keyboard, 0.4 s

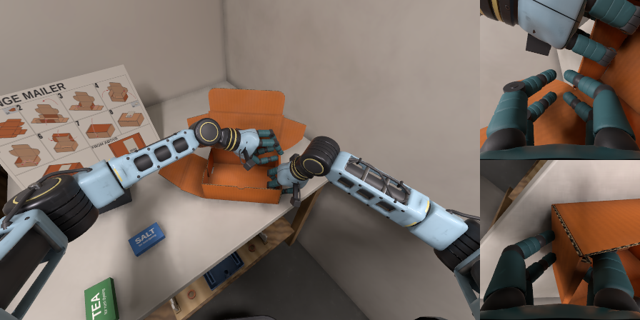R 119 534 372, -25 92 30, -96 -27 3, 7, tips 18 -13 130, 19 10 129, -19 10 127, -19 -13 129. L 101 434 426, 85 48 21, -47 88 -6, 9, tips 18 13 131, 19 -12 131, -19 -12 131, -19 12 131. Base. Head -6 48. Camera 566, 0 75 67, 100 0 0

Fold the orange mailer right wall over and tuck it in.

R> d1 x7 thumb 0 1 0 index 0 1 1 middle 0 1 2 ring 0 1 0 L> d23 f15 w6 x1
